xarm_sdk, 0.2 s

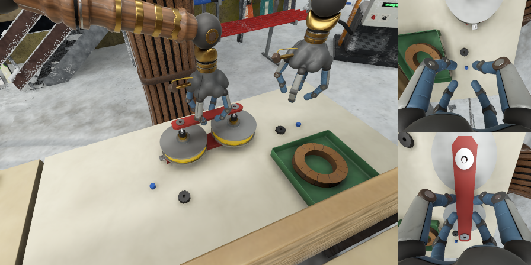R 531 2 156, 0 0 -100, -70 71 0, 52, tips 0 -37 177, 34 3 176, 3 34 176, -34 -3 176. L 594 313 199, -1 0 -100, -81 -58 0, 58, tips 0 39 179, 38 0 179, 0 -38 179, -38 0 179. Base. Camera 1024 -192 627, -66 21 -73, 36 93 -6
right.set_servo_cartesian([530.7, 2.4, 156.4, 180.0, 0.0, -135.5])
right.set_gripper_position(225)
right.move_thumb(0.0, -37.0, 176.6)
right.move_index(34.2, 3.4, 175.9)
right.move_middle(3.3, 34.3, 176.2)
right.move_ring(-34.4, -2.7, 176.0)
left.set_servo_cartesian([593.6, 313.1, 198.9, 179.9, 0.3, -54.3])
left.set_gripper_position(251)
left.move_thumb(0.0, 38.7, 178.6)
left.move_index(38.4, 0.0, 179.0)
left.move_middle(0.1, -38.5, 178.8)
left.move_ring(-38.4, -0.2, 179.0)
base.move(0.0, 0.0, 0.0)

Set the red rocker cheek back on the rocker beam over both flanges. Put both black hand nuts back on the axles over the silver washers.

right.set_servo_cartesian([529.8, 2.5, 153.9, 180.0, 0.0, -135.5])
right.set_gripper_position(159)
right.move_thumb(2.0, -19.0, 167.7)
right.move_index(13.3, -16.6, 164.9)
right.move_middle(-15.5, 13.1, 164.2)
right.move_ring(-14.3, 16.3, 165.8)
left.set_servo_cartesian([593.6, 313.2, 198.9, 179.9, 0.3, -54.3])
left.set_gripper_position(252)
left.move_thumb(0.0, 38.9, 178.6)
left.move_index(38.8, 0.0, 179.1)
left.move_middle(0.1, -39.4, 179.0)
left.move_ring(-38.3, -0.2, 179.1)
base.move(0.1, 0.0, 0.0)
